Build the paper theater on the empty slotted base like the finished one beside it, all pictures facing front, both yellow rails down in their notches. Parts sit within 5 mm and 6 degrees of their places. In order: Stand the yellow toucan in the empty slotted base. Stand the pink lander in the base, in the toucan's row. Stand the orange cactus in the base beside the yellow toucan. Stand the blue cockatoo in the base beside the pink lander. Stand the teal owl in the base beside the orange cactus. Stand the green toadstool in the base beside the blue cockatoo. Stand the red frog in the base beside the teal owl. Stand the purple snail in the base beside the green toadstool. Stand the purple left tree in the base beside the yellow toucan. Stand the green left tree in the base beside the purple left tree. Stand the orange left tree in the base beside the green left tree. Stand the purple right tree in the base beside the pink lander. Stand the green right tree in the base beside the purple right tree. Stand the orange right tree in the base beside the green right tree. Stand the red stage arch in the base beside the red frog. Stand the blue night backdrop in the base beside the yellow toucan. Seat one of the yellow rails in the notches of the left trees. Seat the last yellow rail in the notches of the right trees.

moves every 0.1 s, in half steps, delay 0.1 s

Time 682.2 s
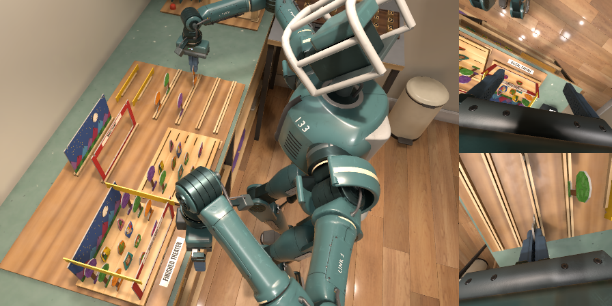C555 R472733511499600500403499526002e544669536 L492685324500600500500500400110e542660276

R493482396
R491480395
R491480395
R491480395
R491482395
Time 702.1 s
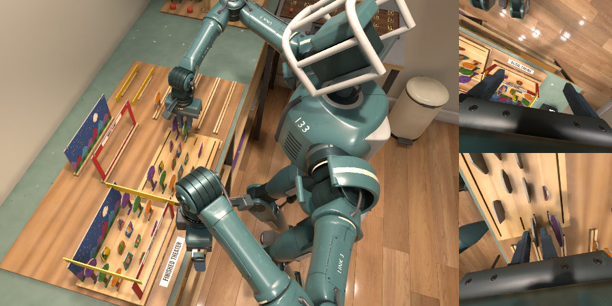C555 R469739447499600499403500526019e507660508 L492685324500600500500500400110e542660276

R498454501
R491440508
R481448522
R467468544
R448488566
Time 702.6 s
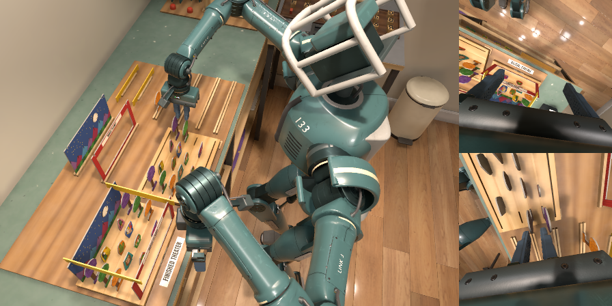C555 R466728450499600499403499526019e509656510 L492685324500600500500500400110e542660276

R437504582
R435514585e504512509
R435518585
R435520585
R439522578
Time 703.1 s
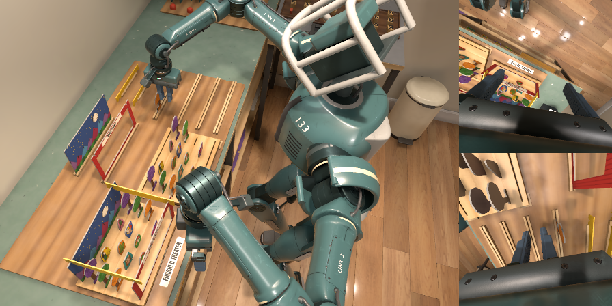C555 R449730472499600499403500526019e511659514 L492685324500600500500500400110e542660276

R451520563503500501500
R468516541
R483510521
R493504507
hold
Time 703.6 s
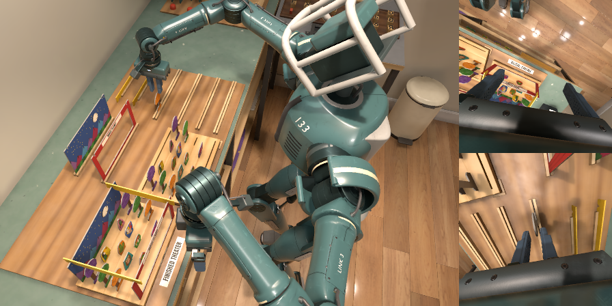C555 R440734485500600500403500526019e509664512 L492685324500600500500500400110e542660276

hold
R499520498
R500538500
R500546500
R498538501
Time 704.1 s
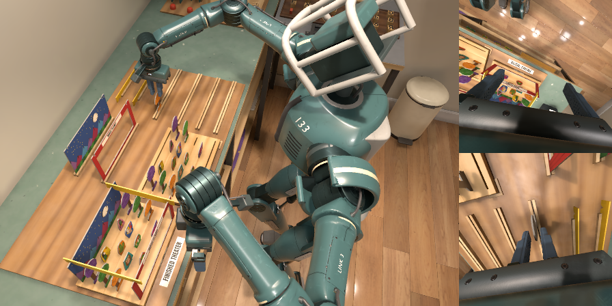C555 R439739485499600500403499526019e508666512 L492685324500600500500500400110e542660276

R500524500
hold
hold
R500500500500500500481
hold
hold
